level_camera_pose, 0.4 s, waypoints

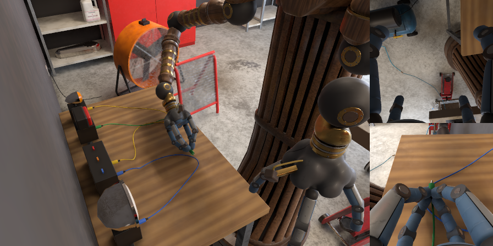R 8 832 851, 39 52 -76, -80 61 1, 7, tips 0 -13 177, 12 0 176, 1 13 177, -13 -2 177. L 257 543 367, 0 100 0, -89 0 45, 195, tips 0 110 179, 110 0 179, 0 -110 179, -110 0 179. Camera 898, -1 63 77, 100 1 0
R502708463539552424420561501007t500500500i500500500m500500500r500500500 L564636342500600500411500545195t500500500i500500500m500500500r500500500

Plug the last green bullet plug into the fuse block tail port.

R485708465514549414425562523000t500502499i498500498m498495498r505502497 L564636341501600500411500545195
